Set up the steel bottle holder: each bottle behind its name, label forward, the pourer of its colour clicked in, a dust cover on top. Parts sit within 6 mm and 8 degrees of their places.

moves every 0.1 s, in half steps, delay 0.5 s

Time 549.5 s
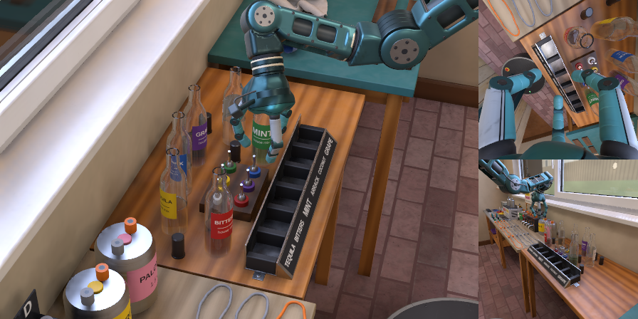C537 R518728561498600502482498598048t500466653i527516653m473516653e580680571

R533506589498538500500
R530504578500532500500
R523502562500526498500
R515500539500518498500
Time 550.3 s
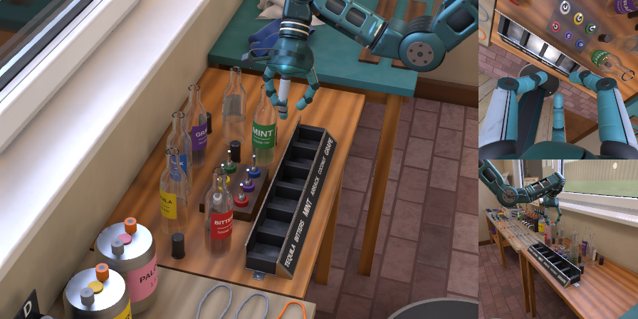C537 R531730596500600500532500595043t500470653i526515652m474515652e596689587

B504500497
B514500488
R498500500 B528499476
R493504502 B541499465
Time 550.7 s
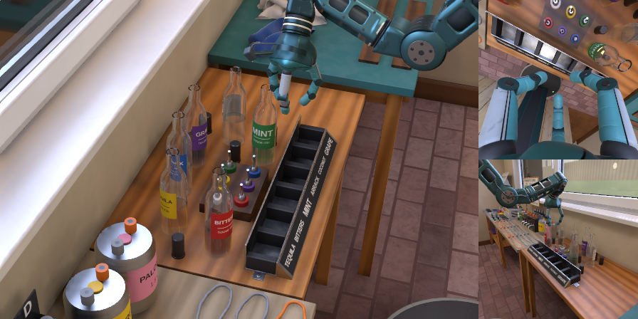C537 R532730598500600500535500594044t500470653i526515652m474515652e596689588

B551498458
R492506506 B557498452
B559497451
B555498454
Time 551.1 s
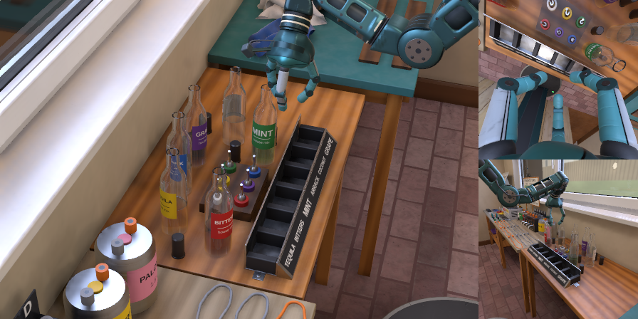C537 R527729606499600500540500592044t500470653i526515652m474515652e591689592

B548498460
B538499468
B525499479
R503496495
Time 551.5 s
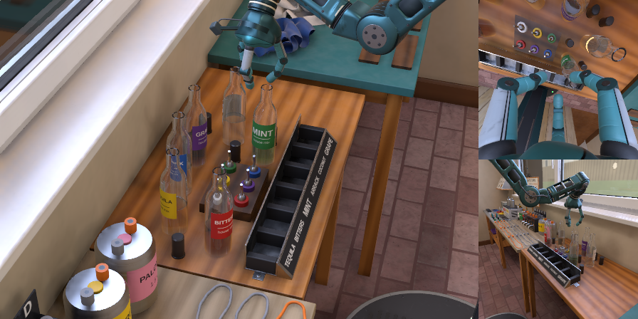C537 R509730633500600500553500585044t500470653i526515652m474515652e573689608

R504496493
hold
hold
hold
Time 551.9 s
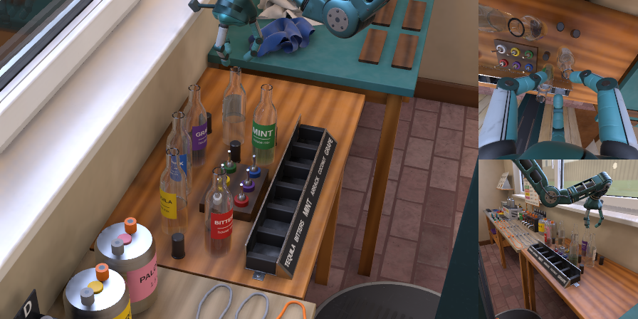C537 R501731650501600500560500580044t500470653i526515652m474515652e561689621

hold
hold
hold
hold
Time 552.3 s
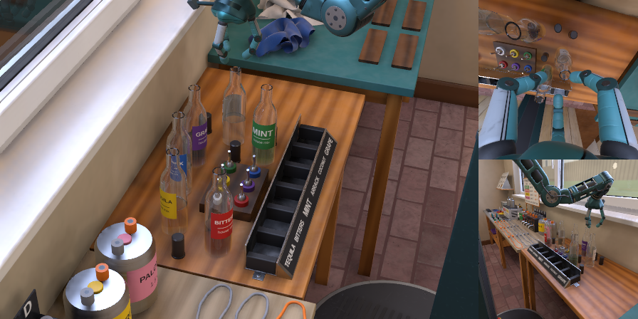C537 R503730648500600500559500581044t500470653i526515652m474515652e561689621

hold
R506514508500498500500
R511530515500494500500
R512534518500494500500
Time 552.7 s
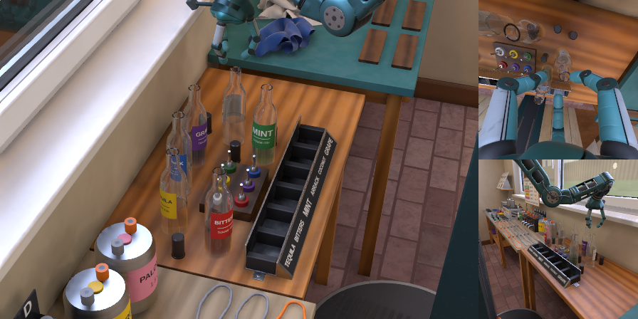C537 R502730648500600500559500581044t500470653i526515652m474515652e561689621

R513530516500494500500
R508518508
hold
hold
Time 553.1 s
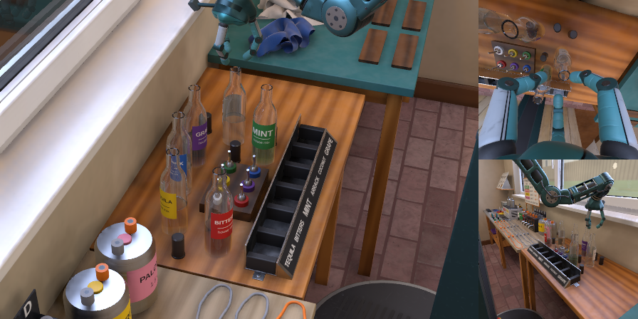C537 R504733650500600500558500582044t500470653i526515652m474515652e562690622

hold
hold
hold
hold
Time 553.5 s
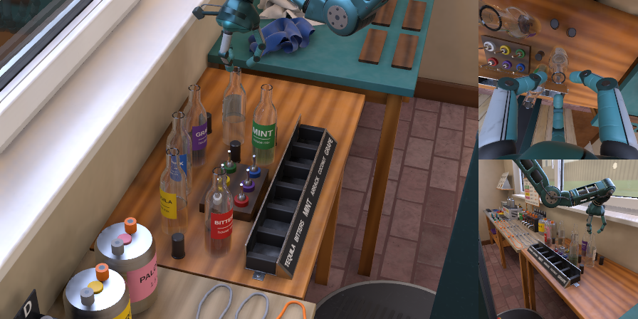C537 R505738652500600500555500583044t500470653i526515652m474515652e563690622

R498516500t500505500i496498500m504498500
R496536501
R496544499t500505500
R498540500t500505500i496498500m504498500
R500524500t500505500i496498500m504498500
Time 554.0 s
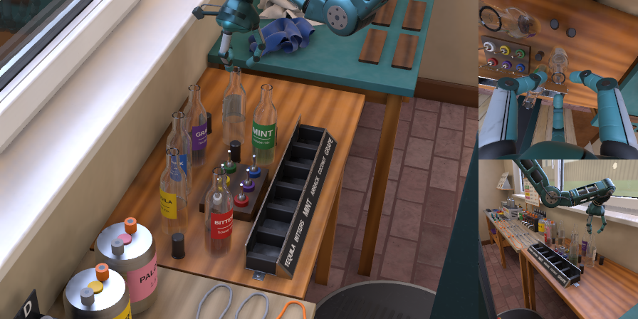C537 R505737652500600500555500583044t500470653i526515652m474515652e563690622

Rt500505500
Rt500505500i496498500m504498500
Rt500505500i496498500m504498500
R500500500t500500499i496498500m504498500
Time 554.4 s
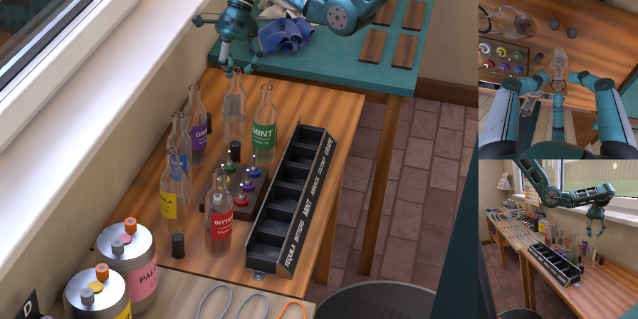C537 R504746652500600500555500583034t500476653i522513652m478513652e563690622

Rt500502499i499499500m501499500
Rt500513494i487492493m514492493
Rt500524488i475485483m526485483
Rt500529483i467481475m534480474
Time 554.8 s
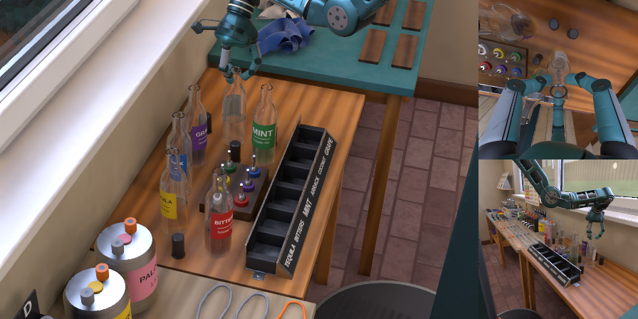C537 R504747652500600500555500583025t500481653i518511652m481511653e563690622

hold
R500496500m533481475
R500476500t500526484
R500452500
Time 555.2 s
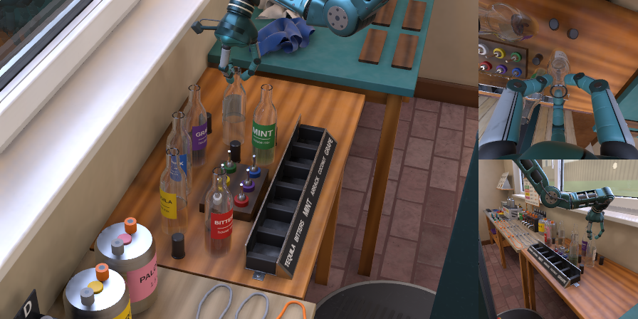C537 R504747652500600500555500583021t500483652i517510652m482510652e563690622

R506436501500504500500
R516430500500508500500
R531438500500516500500
R544454499500526500500
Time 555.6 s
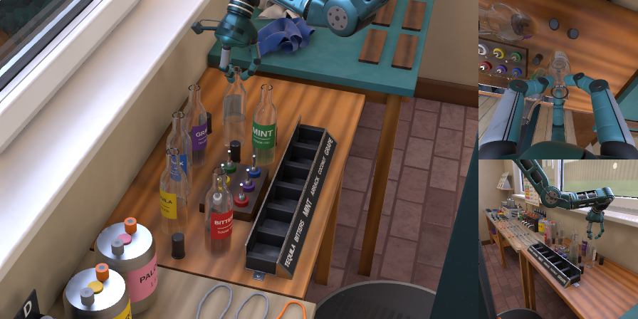C537 R505747652500600500555500583020t500484652i517510652m483510652e563690622

R554470497500532500500
R563480497500534500500
R566484494499534498500
R569486489499534498500
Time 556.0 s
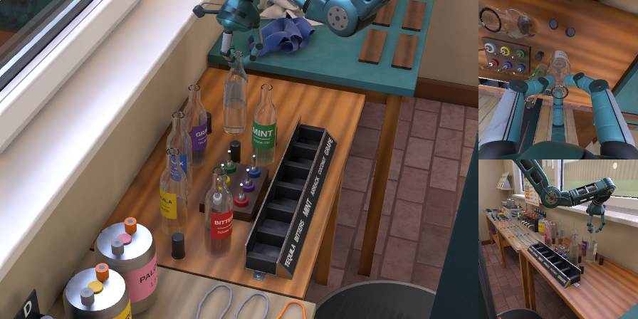C537 R508732652500600500561500579020t500484652i517510652m483510652e565691622

R572490477500534500500
R573492465500534500500
R565494448500536498500
R556496436500536498500
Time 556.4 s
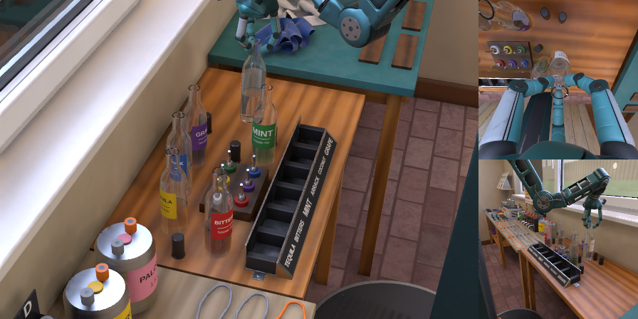C537 R519727651500600500577500564020t500484652i517510652m483510652e575696617

R544496426500534498500
R533498426500532500500
R524498438500526500500
R516498454498518500500
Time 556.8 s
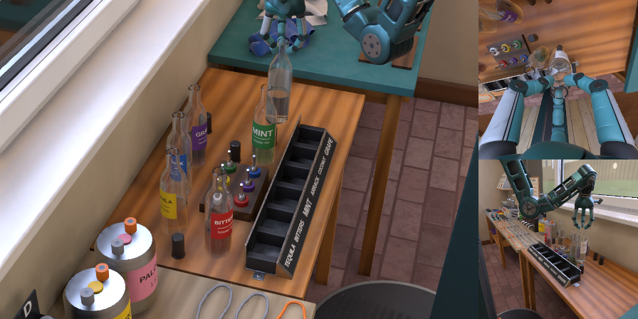C537 R536725644500600500592500538020t500484652i517510652m483510652e587702605

R506498477498510500500
R501498494
hold
hold
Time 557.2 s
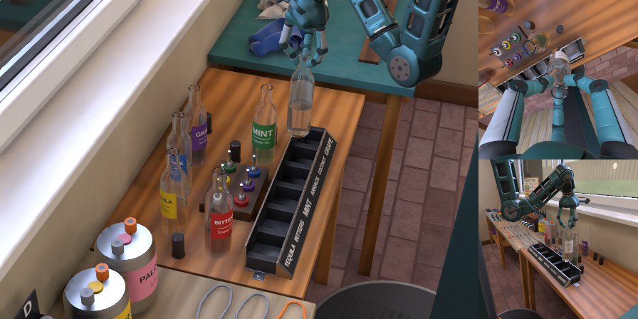C537 R544725630500600500598500517020t500484652i517510652m483510652e598704590

Rt500525485i467482475m533482474
hold
hold
R500516500i467482475m533482475
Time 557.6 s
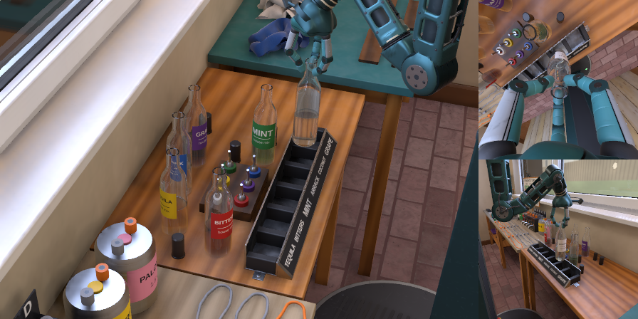C537 R545725625500600499599500511020t500484652i517510652m483510652e600704588

R500538500
R500558498i467482475m533482475
R500568498i467482475m533482475
R500562498i467482475m533482475
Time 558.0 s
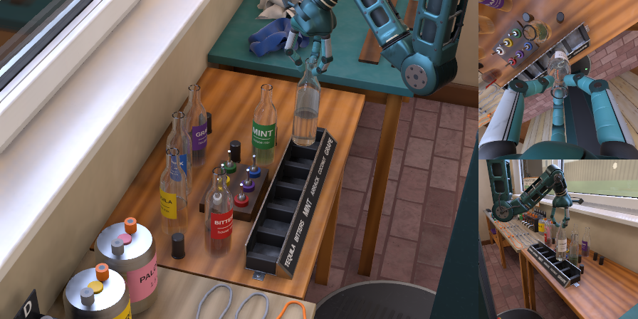C537 R545725625500600499599500511020t500484652i517510652m483510652e600704588

R500548500i467482475m533482475
R502534500i467483475m533482475
R502522500i467483475m533482475
R500510500i467483475m533482475
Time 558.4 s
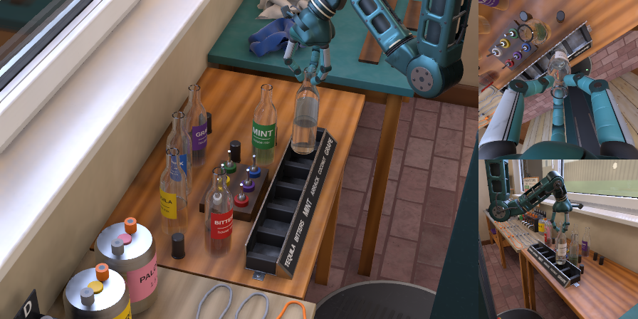C537 R545735625500600499599500511020t500484652i517510652m483510652e605704583

Ri467483475m533482475
Ri467483475m534482475
Ri467483475m534482475
R500502500500504500500i467483475m534483475
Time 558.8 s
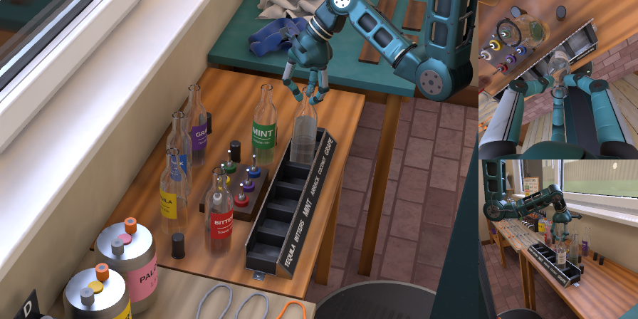C537 R545746625500600499599500511020t500484652i517510652m483510652e607703581

R500500500500518500500i467483475m534483475
R500500500500536500500i467483475m534483475
R500502500500550500500i467483475m534483475
R500500498500556500500i467483475m534483475
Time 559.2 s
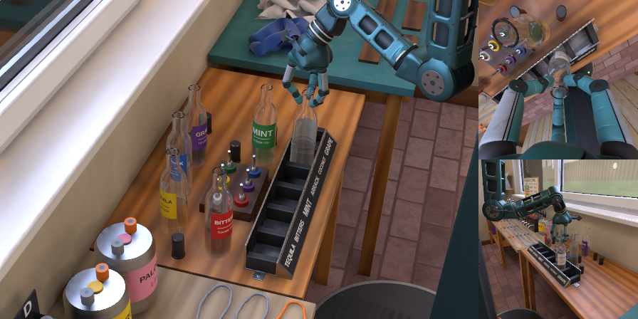C537 R545746625500600500599500511020t500484652i517510651m483510652e607703581

R500500498500552500500i467483475m534483475
R500500500502542500500i467483475m534483475
R500500502502524500500i467483475m534483475
R500500500500508500500i467483475m534483475
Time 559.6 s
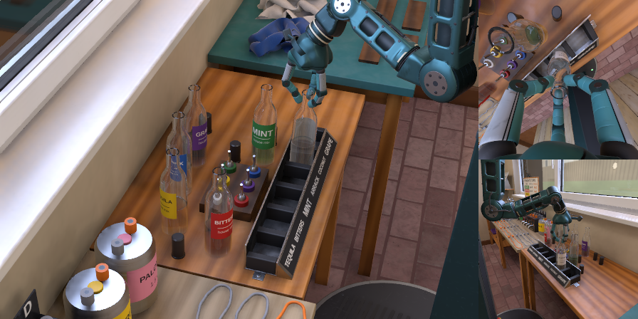C537 R545746625500600499600500492020t500484652i517510651m483510652e609703579

Ri467483475m534483475
Ri467483475m534483475
R500502500t500519490i474487483m527486483
Rt500507497i490495496m510495496
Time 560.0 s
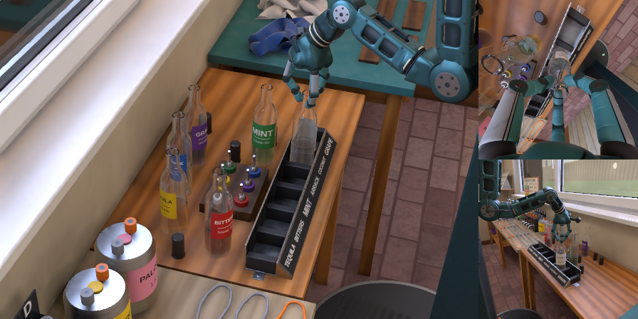C537 R545746625500600500591500458020t500484652i517510651m483510652e613702579

Rt500499500i500500501m500500501
Rt500499500i501500500m499500500
R500502500t500499499i501501499m499501499
Rt500498499i501501499m499501499
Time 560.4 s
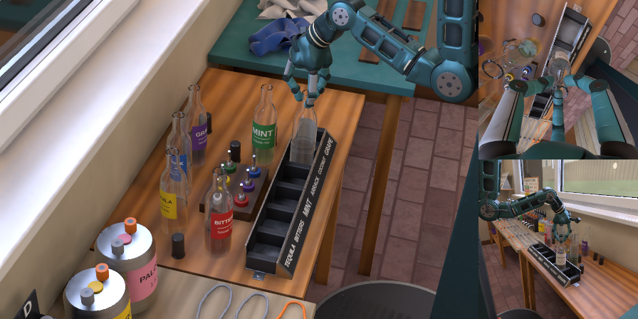C537 R545746625499600500590500457020t500484652i517510651m483510652e613702579

R500502500500496498500t500493500i505503500m496503500
R500500500500476500500t500489500i508505500m492505500
R500500500500454500500t500491501i507504501m494504501
R500500500500436500500i503502500m497502500
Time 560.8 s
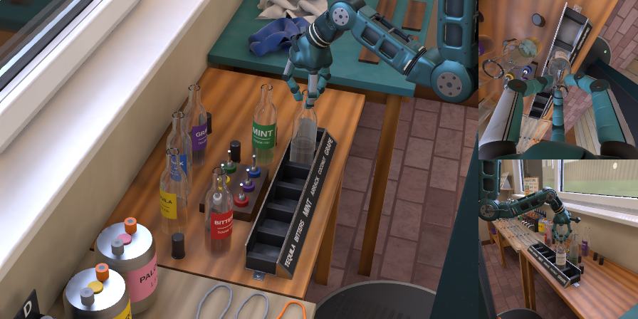C537 R545746625499600500590500457025t500482652i519511652m481511652e613702579

R500500500500424500500
R500498502500420500500i499500500
R500498502498420500500
R500500502498428500500
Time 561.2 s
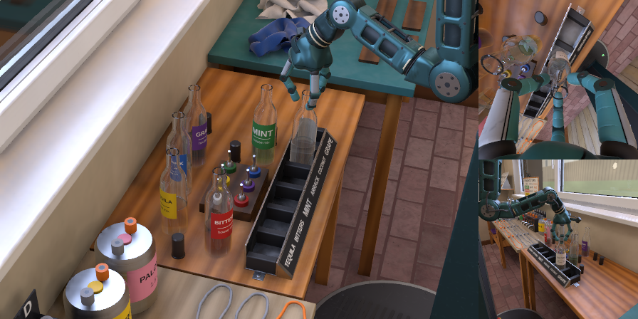C537 R545746625500600500598500480042t500471652i526515652m474515652e611703579

R500500502500442500500
R500500500500468500500
R500500500498490500500
hold
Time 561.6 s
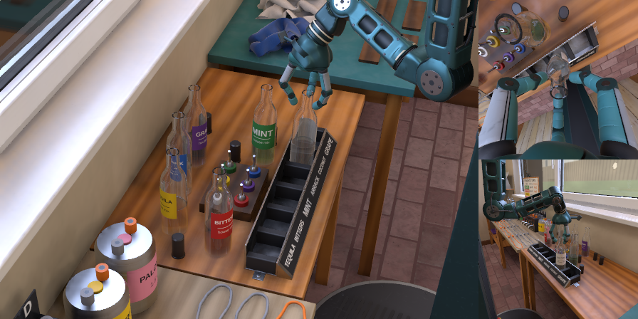C537 R545746625500600500592500538042t500470653i525515652m474515652e604704583

R500500500500500500500
hold
Rt500503500i498499500m502499500
Rt500505500i497498500m504498500
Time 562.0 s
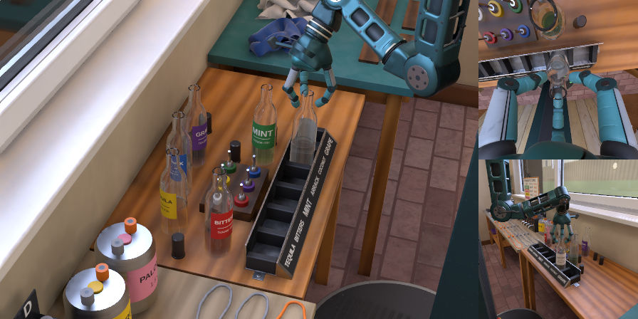C537 R545746625500600500582500557042t500470653i525515652m474515652e601704586

R500502500t500505500
Rt500505500i497498500m504498500
Rt500505500i497498500m504498500
Rt500505500i497498500m504498500
Rt500505500i497498500m504498500
Rt500505500i497498500m501499500
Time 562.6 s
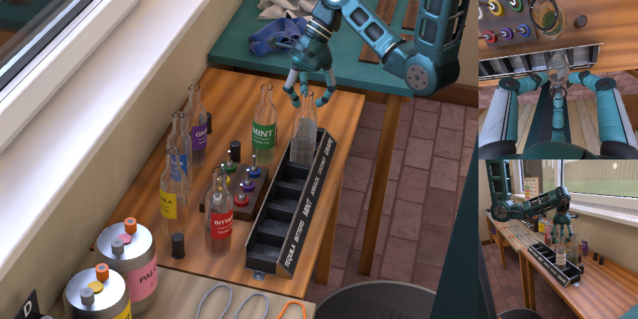C537 R545746625500600500582500557037t500474653i523514652m477514652e601704587

Rt500500499i497498501m499500500
Ri496498501
R500500500500504500500i496498500
R500500500500524500500t500507498i494496497m508496497
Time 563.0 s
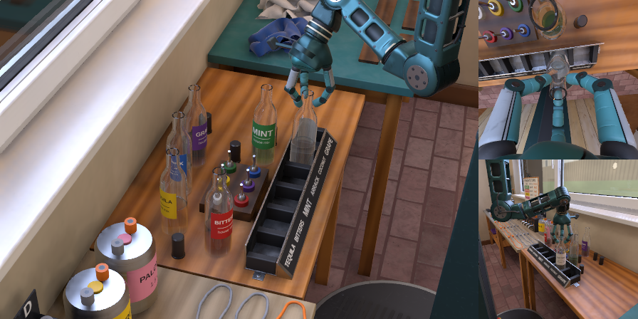C537 R545746625500600500582500557028t500480653i520512652m480511652e601704586

R500500500500548500500t500516493i483490489m519489490
R500500498500566500500t500519492i479488486m523487487
R500500498500576500500t500520490i477487484m526485484
R500500500500580500500t500521488i474485482m529483481
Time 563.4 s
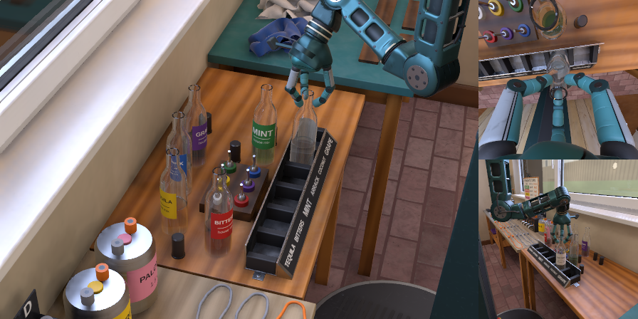C537 R545746625500600500582500557026t500480652i517510653m480512653e601704586

R500500500502578500500t500523486i472484479m532482477
R500500500502570500500t500526484i469483476m535480474
R500498500502558500500t500525485i470483477
R498498500502534500500t500523487i472485480m533481477
